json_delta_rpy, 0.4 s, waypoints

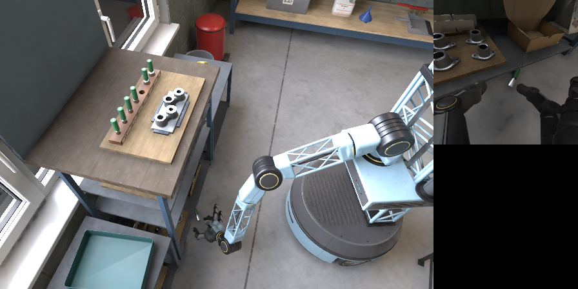R 816 32 108, 51 -64 -57, -74 -66 8, 62, tips 0 -52 176, 30 124 157, 0 33 178, -30 125 157. Base. Camera 799 678 1771, -5 -58 -81, -100 6 2

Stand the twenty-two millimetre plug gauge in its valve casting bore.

{"arm": {"position": {"x": 0.0, "y": 0.0, "z": -31.9}, "rotation": {"roll": 0.0, "pitch": 0.1, "yaw": 0.1}, "grip": 0.28, "thumb": {"thumb_x": 0.0, "thumb_y": 18.0, "thumb_z": 0.0}, "index": {"index_x": 0.0, "index_y": -0.8, "index_z": 0.3}, "middle": {"middle_x": 0.0, "middle_y": -3.3, "middle_z": 0.0}, "ring": {"ring_x": 0.0, "ring_y": 0.2, "ring_z": 0.4}}, "base": {"forward": 0.3, "left": 0.0, "turn_left": 0.0}}
